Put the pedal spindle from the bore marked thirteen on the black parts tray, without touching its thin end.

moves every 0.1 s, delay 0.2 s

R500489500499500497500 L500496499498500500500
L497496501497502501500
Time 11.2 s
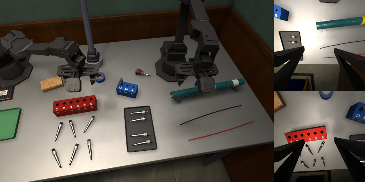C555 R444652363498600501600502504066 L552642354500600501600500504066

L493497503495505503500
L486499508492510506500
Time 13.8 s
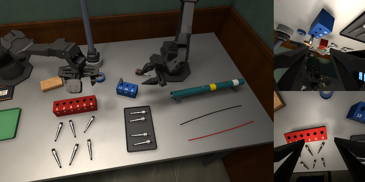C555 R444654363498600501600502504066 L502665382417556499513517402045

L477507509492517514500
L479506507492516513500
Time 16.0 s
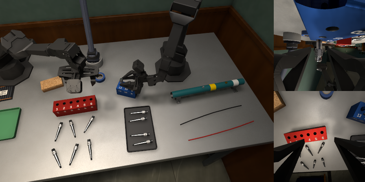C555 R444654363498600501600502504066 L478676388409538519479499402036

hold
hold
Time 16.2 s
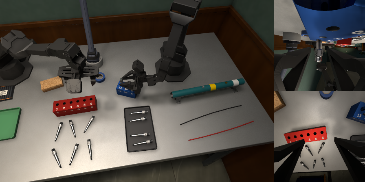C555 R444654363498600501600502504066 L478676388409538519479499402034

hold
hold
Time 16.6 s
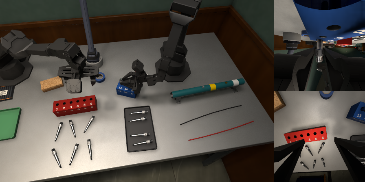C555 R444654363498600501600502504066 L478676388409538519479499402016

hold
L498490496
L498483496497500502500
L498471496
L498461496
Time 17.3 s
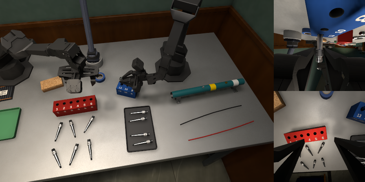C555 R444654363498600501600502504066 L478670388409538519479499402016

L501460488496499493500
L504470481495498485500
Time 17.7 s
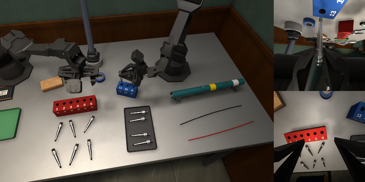C555 R444654363498600501600502504066 L479660386413545519480502402016

L508492469494497477500
L509495466495498477500
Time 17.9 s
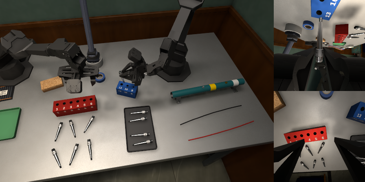C555 R444654363498600501600502504066 L480659382419556516483504402016

L510498463495498476500
L511501460495498476500
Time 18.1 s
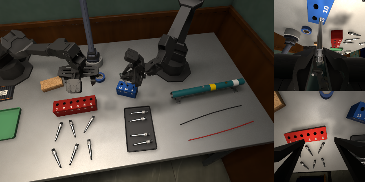C555 R444654363498600501600502504066 L482658378427567514486505401016

L511502458495498476500
L511502456495498476500
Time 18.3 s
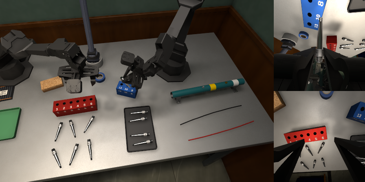C555 R444654363498600501600502504066 L484660372437577512489506401016

L511503455496498476500
L512504454496498476500
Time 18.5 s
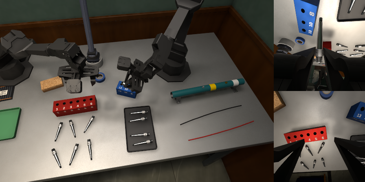C555 R444654363498600501600502504066 L486661365449585510491506401016

L512506455496498476500
L512507455496498476500
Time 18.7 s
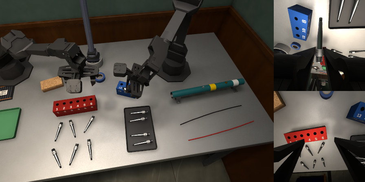C555 R444654363498600501600502504066 L489662358461592508494507400016

L512509457496497476500
L511512459495497476500
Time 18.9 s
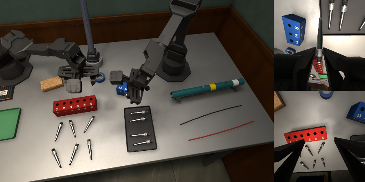C555 R444654363498600501600502504066 L491665351474596507497506400016

L510515461495497475500
L509517463496498475500
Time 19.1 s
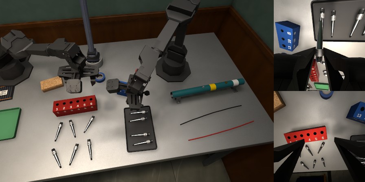C555 R444654363498600501600502504066 L494668345488599506500506400016

L508519467496498476500
L507521470496497477500
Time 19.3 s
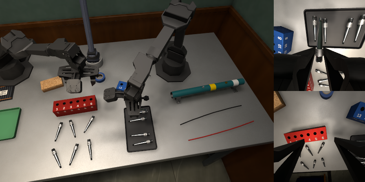C555 R444654363498600501600502504066 L495671339503600504503504400016

L505523474496497480500
L502525478496498484500
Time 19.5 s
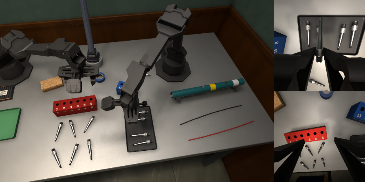C555 R444654363498600501600502504066 L497676335516599503505503400016

L501521485497500490500
L500515491
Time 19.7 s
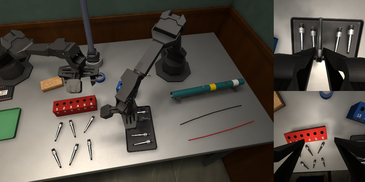C555 R444654363498600501600502504066 L498681331527596503507501400016

hold
hold
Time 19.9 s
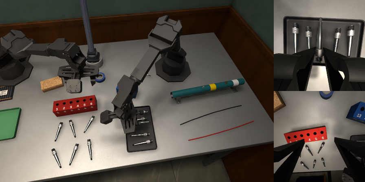C555 R444654363498600501600502504066 L499685330531595503507501400016

L497497496
hold
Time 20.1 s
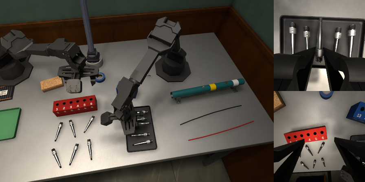C555 R444654363498600501600502504066 L499686330531595502507500400016

L497496497498500500500
L494494494497500499500
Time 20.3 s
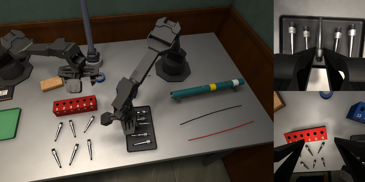C555 R444654363498600501600502504066 L499686330531595502507500400016

L491494492496500499500
L489499491495501498500
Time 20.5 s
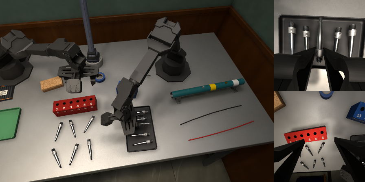C555 R444654363498600501600502504066 L499687330532595502507500400016

L489505491
L492509493496501499500
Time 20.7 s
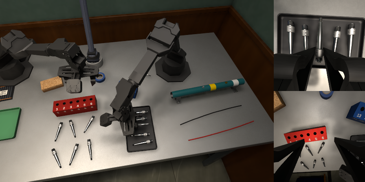C555 R444654363498600501600502504066 L498687329533594501507498400016

L494509494
L496505495
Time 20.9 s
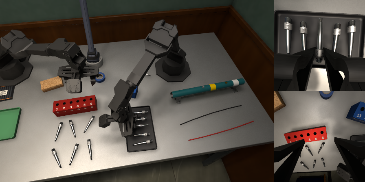C555 R444654363498600501600502504066 L497689328535594500506498400016

L497503497
L498500498499501500500
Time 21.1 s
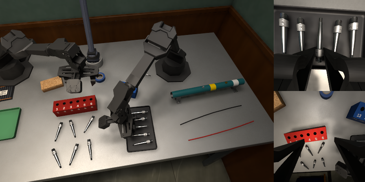C555 R444654363498600501600502504066 L496691328535594499506496400016

hold
hold
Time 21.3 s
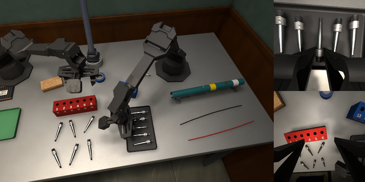C555 R444654363498600501600502504066 L496692327535594498506496400016

hold
L498497499499500500512
hold
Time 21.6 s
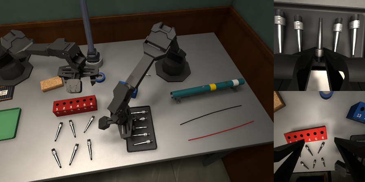C555 R444654363498600501600502504066 L496692327535594498506496400016

hold
L498497500500500501500
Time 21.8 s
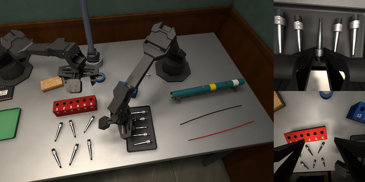C555 R444653363498600501600502504066 L497692327535594498506496400026

L497493500
L497486500499500501500
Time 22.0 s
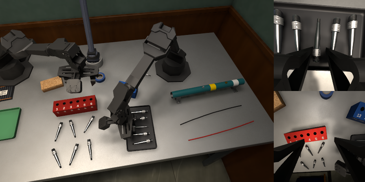C555 R444653363498600501600502504066 L497692327535594498506496400028

L496474499499500502500
L495460498
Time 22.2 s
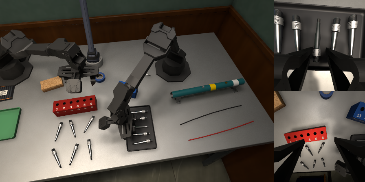C555 R444653363498600501600502504066 L497692328535594499506496400028

L495443499497501504500
L499430503
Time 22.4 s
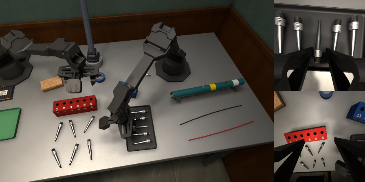C555 R444653363498600501600502504066 L497691328536593500506498400028

L503428508
L506434513496500503500
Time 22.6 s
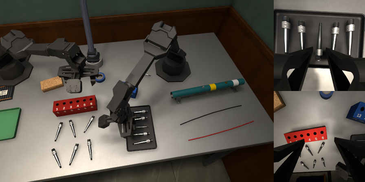C555 R444653363498600501600502504066 L497685329536593501506498400028

L507445514497500502500
L506458514
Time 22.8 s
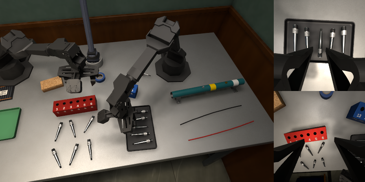C555 R444653363498600501600502504066 L498675330535594500506498400028

L505470511
hold
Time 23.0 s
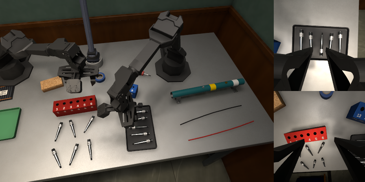C555 R444653363498600501600502504066 L499668332535594499506497400028

hold
hold
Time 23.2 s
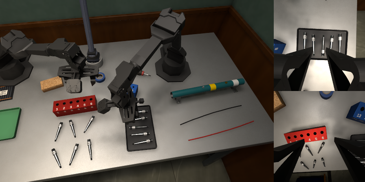C555 R444653363498600501600502504066 L500665334535594499506497400028

hold
hold
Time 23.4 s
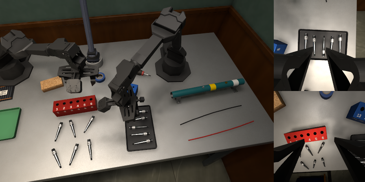C555 R444653363498600501600502504066 L500665334535594500506497400028

hold
hold
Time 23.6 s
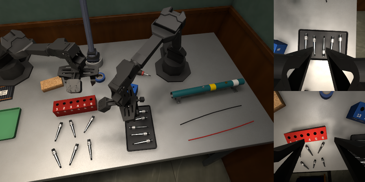C555 R444653363498600501600502504066 L500665334535594500506497400028

hold
hold
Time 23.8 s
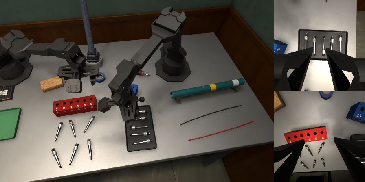C555 R444653363498600501600502504066 L500665334535594500506497400028

hold
hold
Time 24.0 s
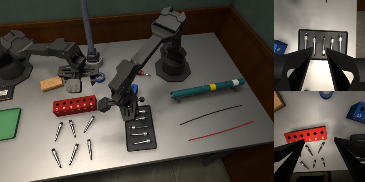C555 R444653363498600501600502504066 L500665334535594500506497400028

hold
hold
hold
hold
hold
hold
hold
hold
hold
hold
R500484500
done
